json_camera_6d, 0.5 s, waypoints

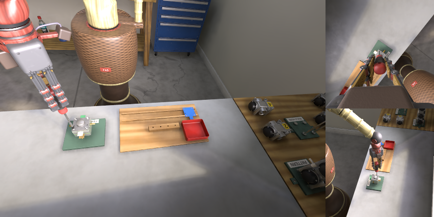R -303 -29 422, -16 61 77, -72 -61 33, 31. Camera 601, 13 -62 -77
{"arm": {"position": [-0.303, -0.029, 0.422], "rotation": [-0.672, 0.505, -0.542, -0.723, -0.607, 0.331], "gripper": 0.031}}

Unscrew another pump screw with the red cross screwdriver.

{"arm": {"position": [-0.302, -0.029, 0.425], "rotation": [0.460, 0.722, -0.517, -0.875, 0.271, -0.401], "gripper": 0.022}}
